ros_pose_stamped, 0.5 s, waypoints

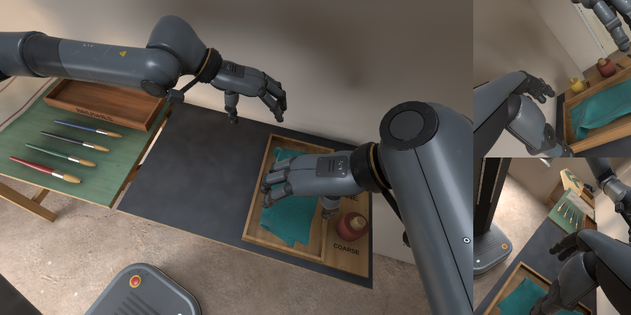R 451 -275 1033, 0 0 -100, -28 96 0, 88, tips 17 -5 124, 28 99 125, 6 99 125, -17 97 121. L 595 -112 1025, 16 -31 -94, -43 83 -35, 86, tips 17 4 124, 28 -98 125, 6 -99 125, -17 -99 122. Base. Camera 250 -253 1438, 47 25 -85, 53 -85 5
right_pose: {position: {x: 0.4513, y: -0.2750, z: 1.0335}, orientation: {x: -0.142, y: 0.990, z: 0.000, w: 0.001}}
right_gripper: {position: 0.0876}
right_thumb: {thumb_x: 0.0169, thumb_y: -0.0053, thumb_z: 0.1239}
right_index: {index_x: 0.0283, index_y: 0.0987, index_z: 0.1250}
right_middle: {middle_x: 0.0056, middle_y: 0.0989, middle_z: 0.1250}
right_ring: {ring_x: -0.0171, ring_y: 0.0972, ring_z: 0.1210}
left_pose: {position: {x: 0.5948, y: -0.1116, z: 1.0251}, orientation: {x: -0.231, y: 0.957, z: -0.171, w: 0.044}}
left_gripper: {position: 0.0862}
left_thumb: {thumb_x: 0.0167, thumb_y: 0.0044, thumb_z: 0.1238}
left_index: {index_x: 0.0282, index_y: -0.0978, index_z: 0.1250}
left_middle: {middle_x: 0.0056, middle_y: -0.0987, middle_z: 0.1250}
left_ring: {ring_x: -0.0172, ring_y: -0.0989, ring_z: 0.1216}
base: {forward: 0.0000, left: 0.0000, turn_left: 0.000}

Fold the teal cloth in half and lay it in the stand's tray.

right_pose: {position: {x: 0.4517, y: -0.2749, z: 1.0324}, orientation: {x: -0.136, y: 0.991, z: 0.001, w: 0.003}}
right_gripper: {position: 0.0960}
right_thumb: {thumb_x: 0.0170, thumb_y: -0.0125, thumb_z: 0.1213}
right_index: {index_x: 0.0293, index_y: 0.1057, index_z: 0.1240}
right_middle: {middle_x: 0.0056, middle_y: 0.1070, middle_z: 0.1242}
right_ring: {ring_x: -0.0176, ring_y: 0.1059, ring_z: 0.1216}
left_pose: {position: {x: 0.5829, y: -0.0858, z: 1.0362}, orientation: {x: -0.231, y: 0.957, z: -0.171, w: 0.043}}
left_gripper: {position: 0.0960}
left_thumb: {thumb_x: 0.0169, thumb_y: 0.0129, thumb_z: 0.1222}
left_index: {index_x: 0.0286, index_y: -0.1066, index_z: 0.1238}
left_middle: {middle_x: 0.0056, middle_y: -0.1068, middle_z: 0.1248}
left_ring: {ring_x: -0.0182, ring_y: -0.1069, ring_z: 0.1216}
